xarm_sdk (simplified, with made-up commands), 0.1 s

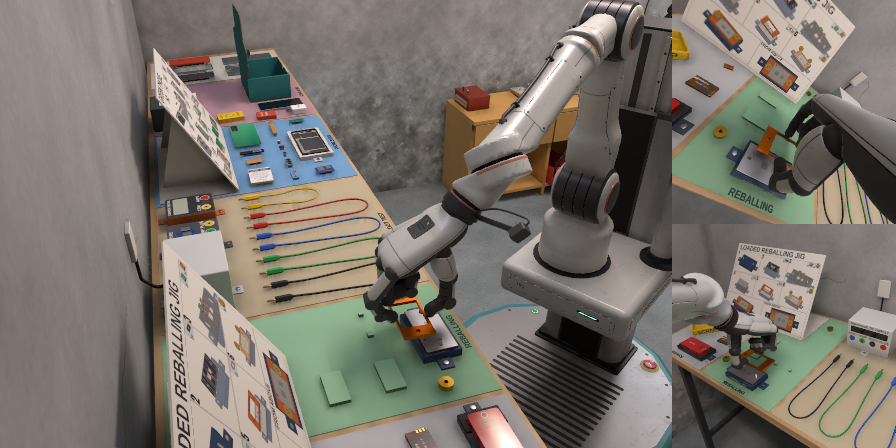R 631 -26 49, 3 -1 -100, 85 -52 3, 27, tips 23 33 156, 23 100 157, 9 62 95, -14 59 85, -30 58 76. Base. Camera 1254 452 721, -59 -61 -53, -70 71 -4
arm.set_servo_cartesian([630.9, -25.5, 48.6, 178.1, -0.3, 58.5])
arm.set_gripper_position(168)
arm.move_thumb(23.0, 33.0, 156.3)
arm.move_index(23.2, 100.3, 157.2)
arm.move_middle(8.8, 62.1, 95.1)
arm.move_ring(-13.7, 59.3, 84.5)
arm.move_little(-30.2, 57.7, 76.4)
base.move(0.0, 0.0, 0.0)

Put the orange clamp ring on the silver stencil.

arm.set_servo_cartesian([613.9, -4.8, 42.2, 179.1, 0.0, 59.3])
arm.set_gripper_position(75)
arm.move_thumb(23.1, 42.4, 153.3)
arm.move_index(24.3, 91.8, 154.2)
arm.move_middle(8.8, 63.1, 93.2)
arm.move_ring(-14.7, 59.3, 82.6)
arm.move_little(-29.9, 57.7, 75.9)
base.move(-0.1, -0.1, 0.0)
